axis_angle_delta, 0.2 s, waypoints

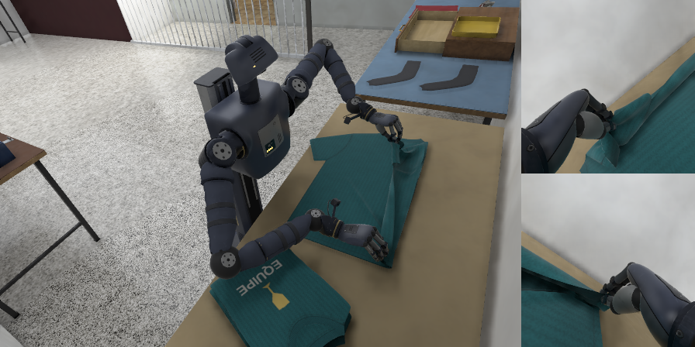R 596 -125 56, 71 9 -70, 69 8 71, 0, tips 14 41 124, 23 53 126, 5 53 126, -13 47 122, -28 49 109. L 451 358 97, 58 -9 -81, -80 12 -59, 0, tips 15 -40 125, 22 -52 126, 3 -48 125, -12 -47 122, -27 -49 109. Base. Camera 751 -745 942, -52 54 -66, 79 59 -15

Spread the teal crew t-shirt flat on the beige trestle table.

right position: 0.0 0.0 -0.1; thumb: 0.8 4.2 -2.7; index: -0.5 -2.8 -1.5; middle: 0.0 -1.4 -0.8; ring: 0.0 0.0 0.0; little: 0.0 0.0 0.0
left position: 0.0 0.0 -0.1; rotation: 0.87 0.49 -0.02 0.1; thumb: 0.6 -4.6 -2.8; index: -0.4 2.9 -1.5; middle: 0.2 1.2 -0.7; ring: 0.0 -0.1 0.0; little: -0.1 0.0 0.0
base: 0.0 0.0 0.0
